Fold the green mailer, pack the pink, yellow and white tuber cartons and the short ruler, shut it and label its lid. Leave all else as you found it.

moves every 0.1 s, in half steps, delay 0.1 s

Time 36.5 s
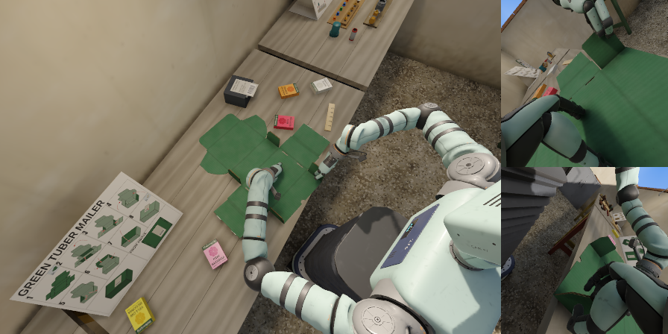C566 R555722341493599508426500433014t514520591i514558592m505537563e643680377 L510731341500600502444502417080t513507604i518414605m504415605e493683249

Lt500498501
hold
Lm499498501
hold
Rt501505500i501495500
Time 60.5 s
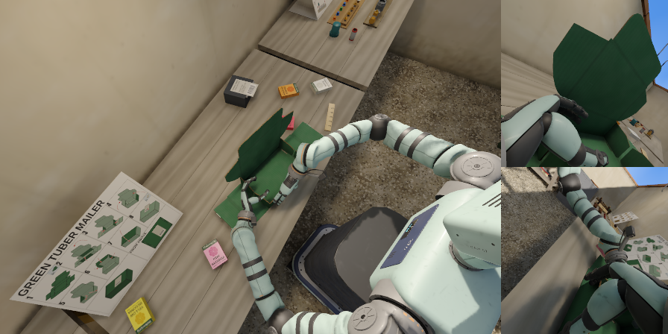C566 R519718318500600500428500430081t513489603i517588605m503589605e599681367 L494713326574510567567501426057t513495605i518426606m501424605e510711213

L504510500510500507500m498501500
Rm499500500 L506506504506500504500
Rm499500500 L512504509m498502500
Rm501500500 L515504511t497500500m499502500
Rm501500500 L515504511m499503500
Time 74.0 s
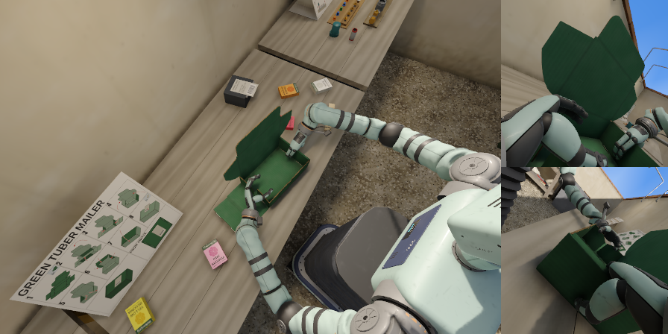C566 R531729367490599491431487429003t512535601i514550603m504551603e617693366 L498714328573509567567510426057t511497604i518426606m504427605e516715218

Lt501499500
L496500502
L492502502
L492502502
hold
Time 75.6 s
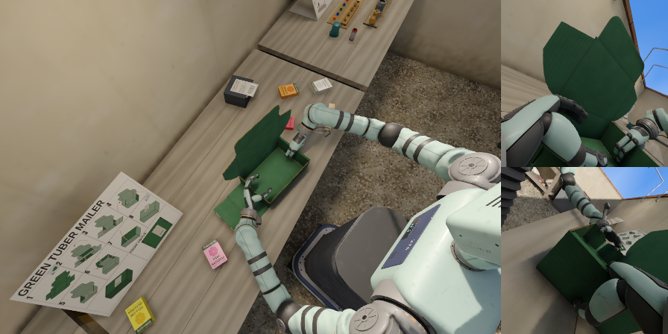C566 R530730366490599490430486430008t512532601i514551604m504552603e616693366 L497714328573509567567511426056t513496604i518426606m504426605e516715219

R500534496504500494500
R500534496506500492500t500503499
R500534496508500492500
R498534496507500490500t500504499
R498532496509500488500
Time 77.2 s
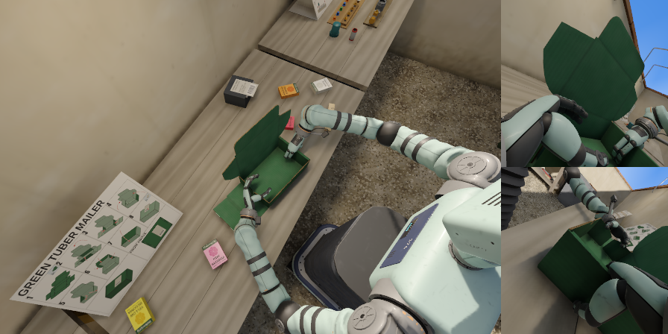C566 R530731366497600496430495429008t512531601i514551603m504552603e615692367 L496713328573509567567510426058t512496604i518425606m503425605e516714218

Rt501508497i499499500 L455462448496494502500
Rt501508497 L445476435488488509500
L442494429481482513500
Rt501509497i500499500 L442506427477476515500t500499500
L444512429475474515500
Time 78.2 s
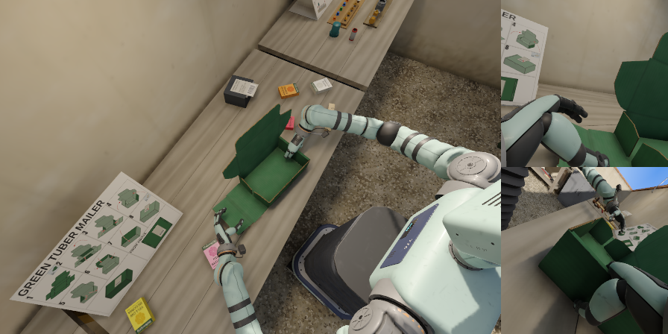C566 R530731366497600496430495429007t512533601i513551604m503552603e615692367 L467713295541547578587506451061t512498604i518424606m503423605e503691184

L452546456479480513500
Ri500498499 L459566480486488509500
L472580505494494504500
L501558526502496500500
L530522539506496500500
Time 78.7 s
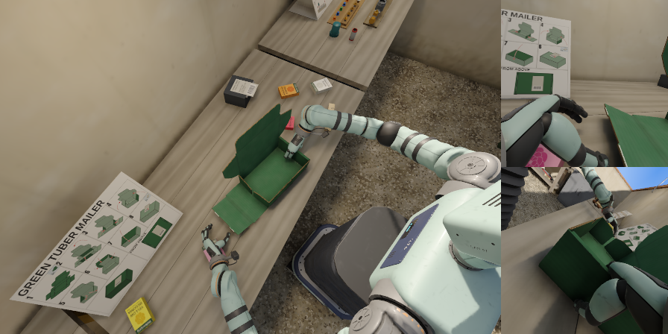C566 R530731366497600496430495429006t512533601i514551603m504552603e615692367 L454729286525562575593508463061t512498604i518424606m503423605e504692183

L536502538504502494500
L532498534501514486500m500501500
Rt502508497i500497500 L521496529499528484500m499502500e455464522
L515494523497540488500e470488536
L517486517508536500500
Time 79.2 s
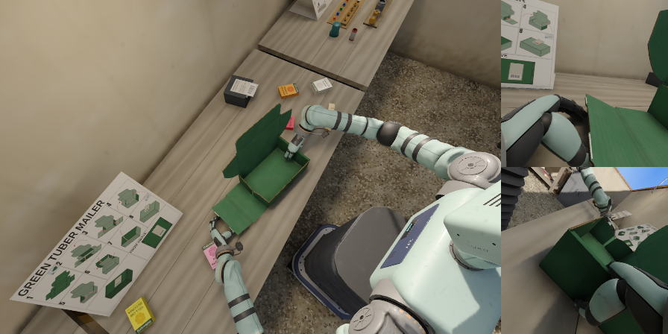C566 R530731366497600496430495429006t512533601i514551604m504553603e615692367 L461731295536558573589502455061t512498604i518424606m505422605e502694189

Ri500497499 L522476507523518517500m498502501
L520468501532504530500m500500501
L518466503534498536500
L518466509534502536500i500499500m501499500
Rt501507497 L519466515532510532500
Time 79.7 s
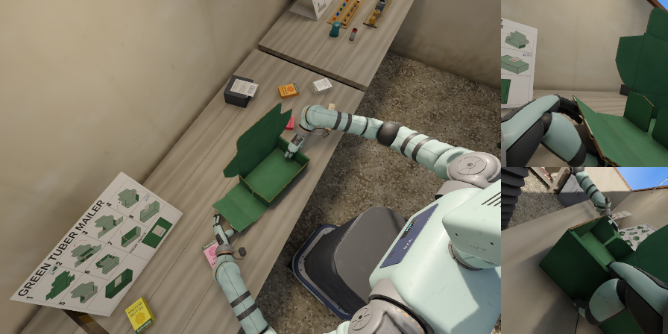C566 R530731366496600496430495429006t513533601i514551604m504553603e615692367 L465725298538551578578527444061t512498604i518424606m503424606e511705193

L519468521530516531500
Ri500496499 L521468521529520529500
Ri500496499 L523470525528524531500
Rt501508496i501496498 L526476535524532535500i500500499
L526478541524538539500
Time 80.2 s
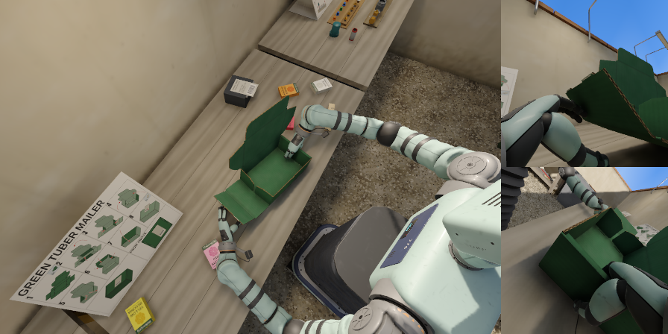C566 R530731366496600496430494429007t513532601i513550603m504552603e615692367 L471716303537539584556563446061t512498604i518423606m504423606e521716207

L524480541522540539500
L534482546510538538500i501500500
L549490556492536538500
Ri500497500 L551490556478530535500i501501501
L544488546469520528500
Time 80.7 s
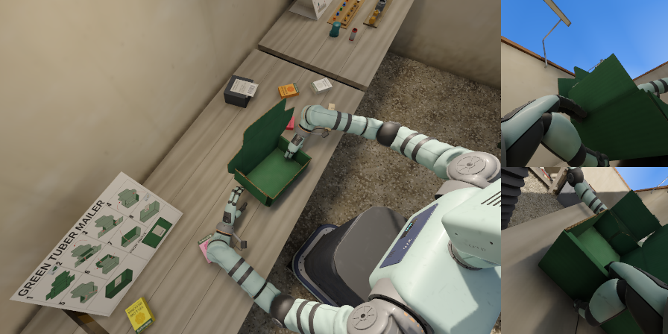C566 R530731366496600496430494429006t513533601i514550603m504552603e615692367 L480712316551545573508582443061t512498604i517423605m504423606e511712224

Rt500508497 L532486532477518525500
L525494525493526528500
Rt501514495i500501501 L523502523504534532500
Rt501516494i500503501 L525504525508538536500m500497500
Rt501518494 L525504523505530528500i503496500m500492501
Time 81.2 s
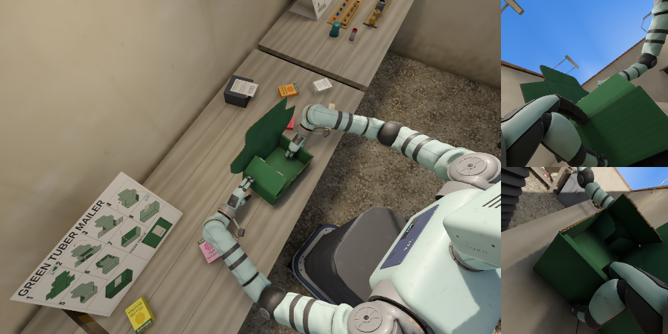C566 R531731367496600496430494429011t512526602i514548603m504552603e616692367 L486710322550566556474573437056t512498604i516427605m503430604e503704230

Rt501520493 L519504515501516514500i502498500
Rt501521492 L514506509m501479505
Rt501523492 Lm501475505
Rt502524491 Lm501472505
Rt502525490 Lm501469505
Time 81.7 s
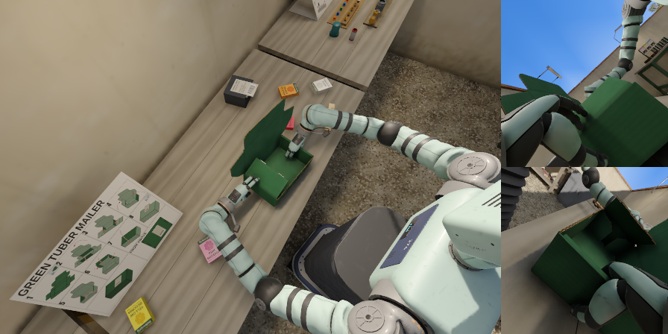C566 R531731367497600496430495429013t512525602i514550603m504552603e616692367 L487710324549570552457571445053t513497604i519423605m503441599e500700235

Rt502526489 L510508505494490490500m501466504
Rt502527489 L506510500489476477500i500501501m502464504
Rt502527488 L502510496487470471500m501464503
Rt502528488i499500500 L500512496484468469500i499502500m501468501
Rt502527487 L498512494493476474500m501473499
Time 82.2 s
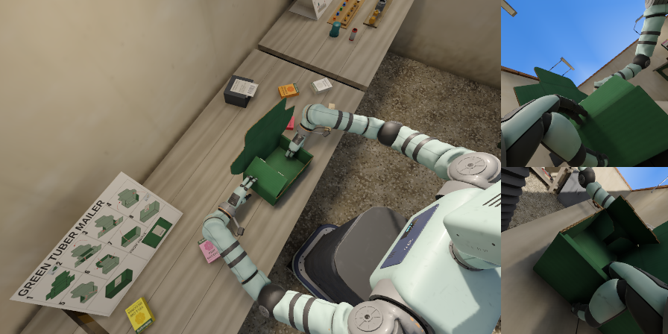C566 R531731367497600496430495429011t512528603i514550603m504552603e616692367 L486710322550566556477573436061t512497604i519422606m504425603e503704229

Rt502523488 L494510490505486484500i499502499m500493500
L485504481513492489500m499516502
Rt503519489 L485504477515494489500i499503500m499520503
L481504475515490487500m499516501
Rt503518490i501496499 L474504469513486483500i499502500m500508500
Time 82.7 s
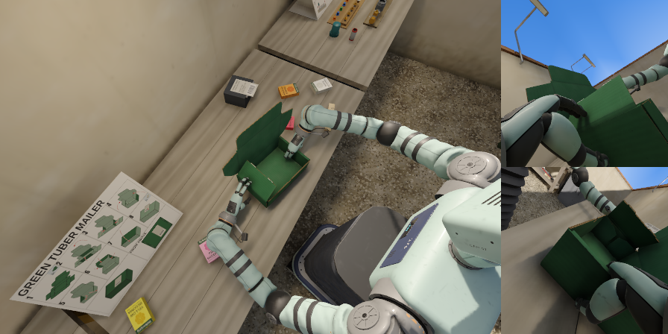C566 R530731366497600497430496429005t512536601i513553604m503554604e615692367 L483712319552554566498578438065t512497604i518423605m504415605e509709225

Rt503517490 L472502467511484479500i499502500m500505500
Rt503516490i501495498 L474500467511484479500m500502500
Rt503516491m501497499 L476504465503478476500
Rt503515491i501494498 L476512461488468467500i500500501
Ri501493498 L478514457480462461500i501499500
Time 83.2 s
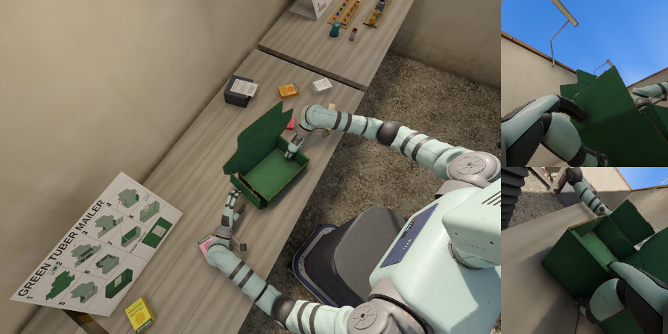C566 R530731366497600496430495429005t512536600i514553604m504554604e615692367 L475713311549538579523581447060t512497604i517425605m504424605e514714220

Rt503514492m500496499 L480514459478462463500e529508429
R502498498t503513492i501492498 L487510471485472475500i501499500
Li500499500
L500498500500498498500
Rt502513493i500492498m500496499
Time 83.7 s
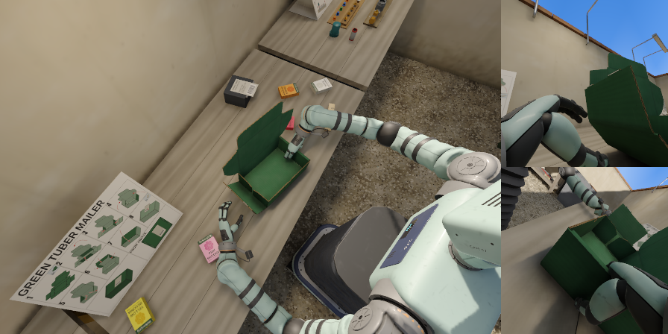C566 R530731366497600496430495429005t513535600i514552604m504553604e615692367 L470716303537538585557562447061t512497604i518424605m504424605e521716206

Rt502513493m500496498
Rt502512493
Ri501492497 L504496498
Ri501492497 L506496498
Rt502512494 L506496500
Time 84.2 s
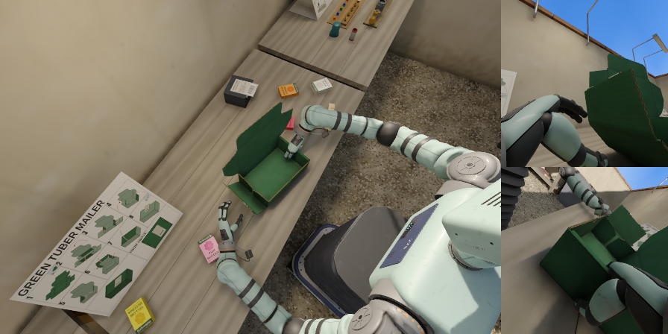C566 R530731366497600496430495429005t512534600i513551604m504552603e615692367 L470716303537538585557562447061t512497604i518424605m504424605e521716206

L506496500
hold
hold
Rt502512495i502492497
R502498498502500498500
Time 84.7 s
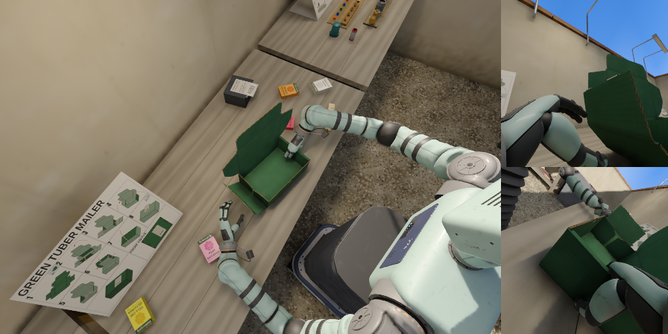C566 R530731366497600496430495429005t512534600i513551603m504552603e615692367 L471716303537538585557563447061t512497604i518424605m504424605e521716205

R502498498504500496500
R502498500506500496500m501498499
R502498500506500496500
R502504498t502512495
R502508498
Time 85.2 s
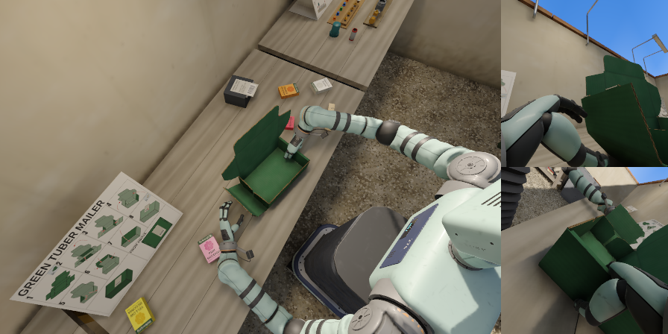C566 R530731366501600501430501429005t512533601i514550603m504552603e614691367 L471716303537538585557563447061t512497604i518424605m504424605e521716205

R502508500
Rt502512495i500493498m500499500 L500498500
Rm499499500
hold
Rm499500500 L502496504500502502500
Rt502511495 L511490517509516516500
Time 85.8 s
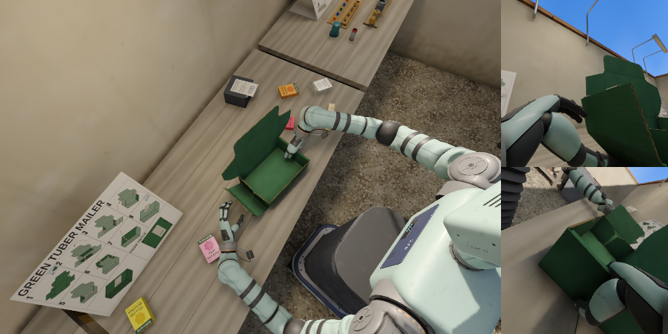C566 R530731366500600500430501429005t512533601i514550603m504552603e614691367 L471716303537538585557563447061t512497604i518424605m504424605e521716205

Rm500501500 L520482531518532531500
Rm501500500 L522480537522538539500
L522480539520538539500
L524486535507530530500
L528492533493522522500
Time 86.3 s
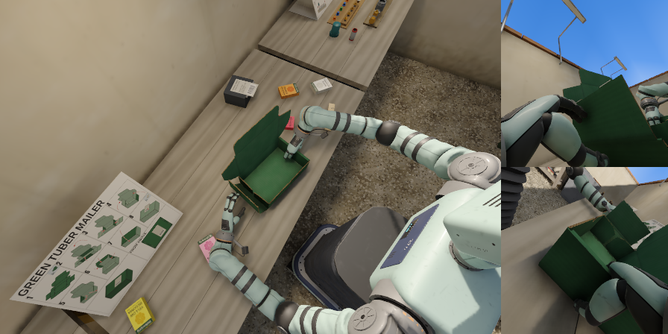C566 R530731366500600500430501429006t512533601i514550603m504552603e614691367 L476713310549537579523582447061t512497604i517424605m504424605e514714219

Ri501494498 L530494533487518521500
L530494533487516521500
L532490534479514519500
L534488534473514521500
L525490527487520527500
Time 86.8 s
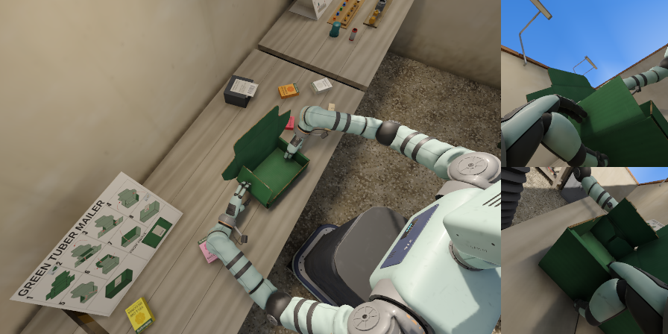C566 R530731366500600500430501429006t513533601i514550603m504552603e614691367 L484712319552556565497577436061t512497604i517423605m504424605e508709225

L517492517503530530500
Rt502510495 L513494513512534531500
L511494513511532529500
L508496508507520518500
Rt502510496
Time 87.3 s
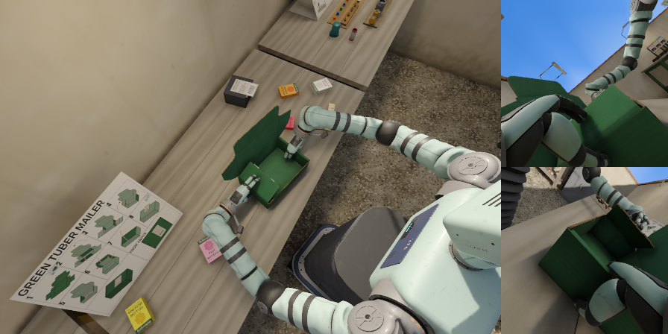C566 R530731366500600500430501429006t513533600i514550603m504552603e614691367 L489711324549569552460572443061t512497604i518424605m503424605e501701234

Ri501495498
hold
Rt501510496 L502498502496502502500t500497500i500503500m500503500
L504504500489504517500t500495500i500505500m500505500
Ri500495498 L506510500480506533500t500495500i500505500
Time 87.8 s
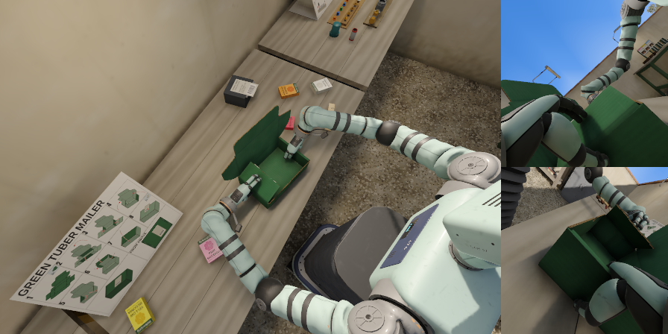C566 R530731366500600501430501429006t513533601i514550603m504552603e614691367 L489711324549571551456570444060t512497604i518424605m503424605e501700235

L508510504472506535500t500495500i500505500m500505500
Rt501510497 L508508508466502532500t500495500i500505500m500505500
L508506508466500532500m500505500
L508508506468500532500t500501500i500501500m500502500
L506514506469500528500t500494500i500505500m500502500
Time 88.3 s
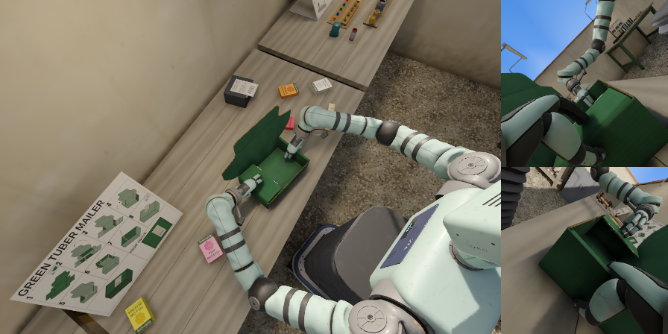C566 R530731366500600501430501429006t512533601i514550603m504552603e614691367 L490714325525593527437537432047t513490604i517431605m503429605e495694236

L504516506473500523500t501486498i500509499m500504499
L504518504481500517500
Rt502509496 L504522502491500510500t500503500i500498500m500502500
Ri501495499 L504524502496500504500t500506501i500495501
L504524502t500507501i500494501
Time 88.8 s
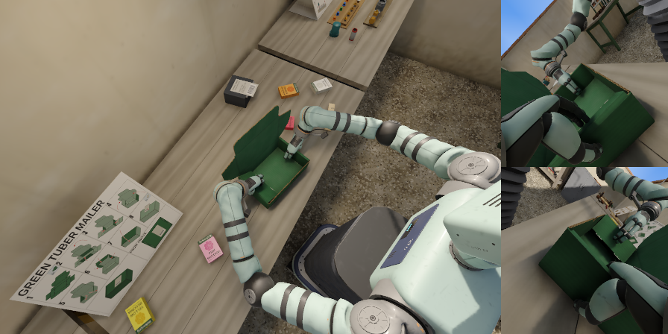C566 R530731366500600501430501429006t512533601i514550603m504552603e614691367 L490719325506600507433509427036t513484604i517437605m503433604e493689239

Li500496500
R502508498 L500502500t500501500
Lt500499500i501500500
Li500501500
Lt500492499i500505500m500502500
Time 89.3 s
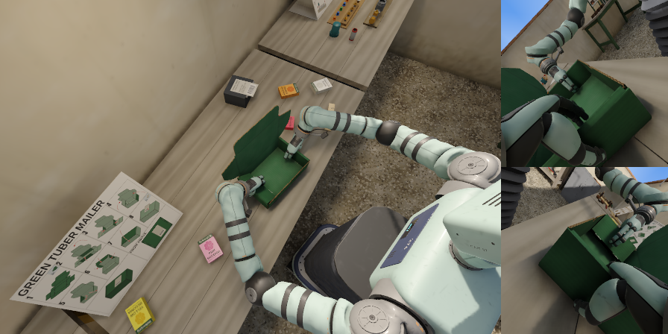C566 R530731366500600501430501429006t513533601i514550603m504552603e614691367 L491722325506600507433509427046t513490605i518430605m503432605e494690239

hold
Rt501509496 Li500504500m500503500
L500500498t500492499i500505500m500504500
L498502498t500491499i500505499
Ri500495499 L498504496502500498500t501489499i500506499m500505499
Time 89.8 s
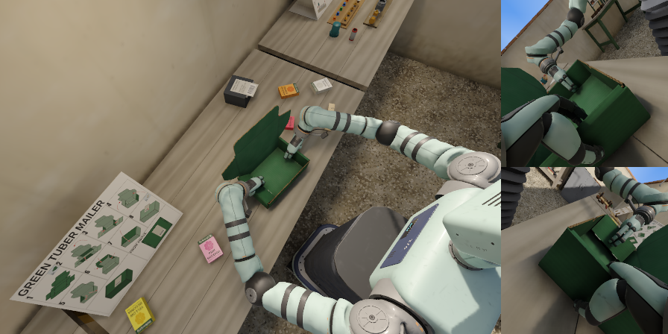C566 R530731366500600500430501429006t512533601i514550603m504552603e614691367 L490723325506600507433509427040t513487604i518434605m503434605e494691239

Rt501508496 L498504496t501489499i500507499m500505499
L498506496t501489498i500507499m500506499
L498506496t501488498i500507499m500506499
Rt502509496i500496498 L498506496502500498500t501488498i500508499m500506499
L498506496t501488498i499508499m500506499
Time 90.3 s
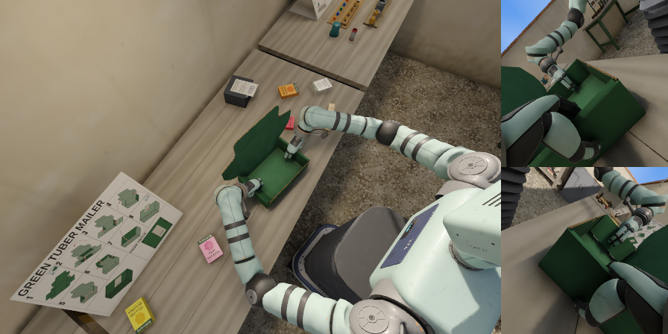C566 R530731366500600500430500429006t512532601i514550604m504552603e614691367 L489724324507599508433510427026t513479603i518441604m503440604e494691238

R502508500 L498506496t501488498i499508499m500506499
L500506496502500498500t501488497i499508498m500506499
L500506498t501488497i500508498m501506499
L498506498t501487496i500510497m501506498
Ri501496499 L498508496502500498500t501487496i500510497m500506498
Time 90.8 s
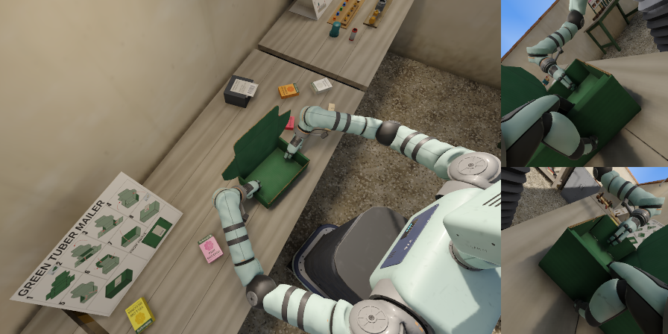C566 R530731366500600500430501429006t512533600i513550603m504552603e614691367 L488725323508599509433512427013t513472602i517446604m504446604e494692237

L498510496t501487496i500511497m500507498
Rt502509497 L498510496t501487496
Ri500496499 L498512494t501487496i500513496m500508498
Lt501486495i499514495m500509497
L500512498500500498500
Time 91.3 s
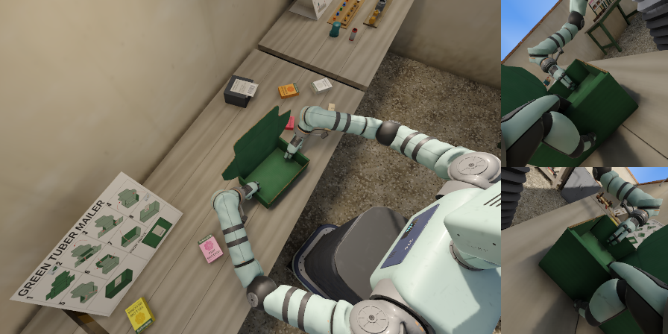C566 R530731366500600500430501429006t512533601i514550603m504552603e614691367 L488726322509599510433514427007t513467601i518448604m503447604e494693237

L500520498504500496500t502486495i499514494m501509496
L498528496504500496500t502485494i500514494m501509496
L500528498502500498500t502484494i500513495
Ri501496499 L502532498t503481492m500506499
L502534500496500502500t503480491i498514495
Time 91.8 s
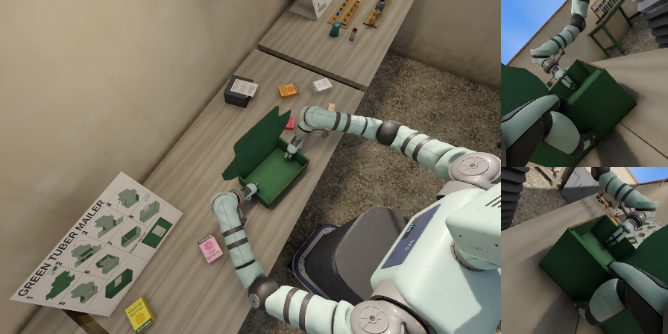C566 R530731366501600500430501429006t512533601i513550603m504553603e614691367 L487728322512598514433518428003t513466601i518450603m504450603e495694236

L502530502492500504500
L504528502492500504500t503479490i499516493m500508497
L504528504494500504500
hold
hold
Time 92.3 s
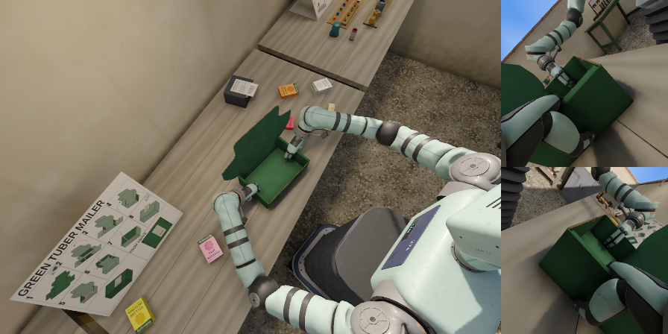C566 R530731366501600500430501429006t512533601i514550603m504553603e613691367 L487729322509599511433514427002t513465601i520450604m503449604e495694237

Lt503484493i498513495m500507498
Lt501494498i499504499m500502499
Lt500501500i500499500m500499500
Ri500497499 Li500499500m500499500
Lt500501500i500498500m500498500
hold
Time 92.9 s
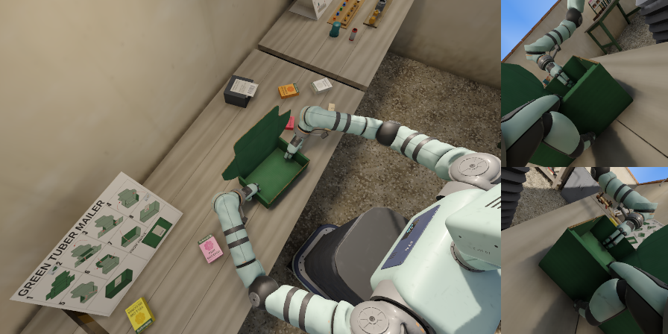C566 R530731366500600500430501429006t512533601i514550603m504553603e614691367 L487730322509599511433514427006t513468601i520449604m503448604e496694237

hold
L504524500498500500500i500501500
L504528502i500501500
L504532502t500499499
L504534500494502502500
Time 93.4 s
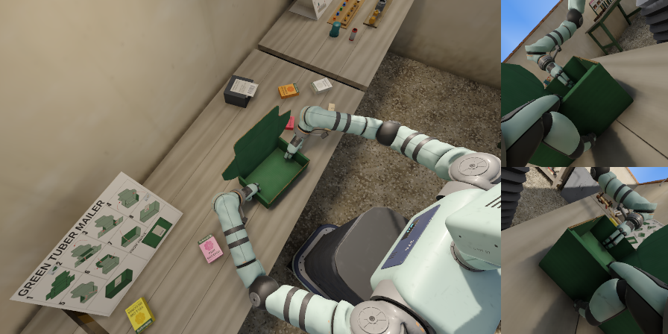C566 R530731366501600501430501429006t512533601i514550603m504553603e614691367 L487730322510599512433515427009t513469602i520448604m503446604e496694237

L504534500490500506500t500498499
L502534500490500508500
Ri501497499 L504534502488500509500t501497499
L504530502488500509500
L504518502
